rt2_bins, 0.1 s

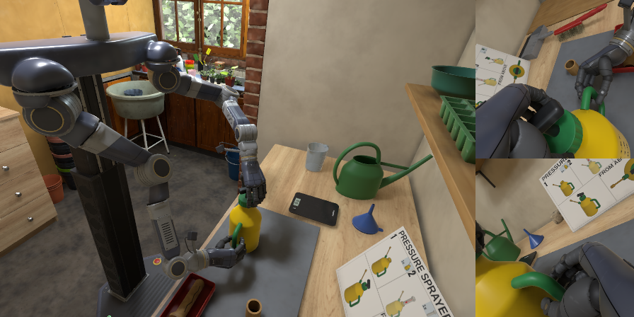R 493 26 125, 0 98 -21, 100 0 0, 18, tips 15 30 124, 21 64 125, 4 63 125, -13 64 121, -28 66 109. L 486 124 242, -1 1 -100, -65 76 1, 55, tips 17 -13 124, 22 -84 125, 4 -83 125, -13 -76 121, -28 -78 109. Base. Camera 735 -578 855, -33 79 -51, 91 42 5

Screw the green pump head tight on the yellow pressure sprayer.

0 128 128 128 128 128 128 207 128 128 128 128 128 128 128 128 128 128 128 128 128 128 128 128 128 128 128 128 98 148 128 130 129 128 126 129 128 127 128 128 128 128 128 128 128 128 128 128
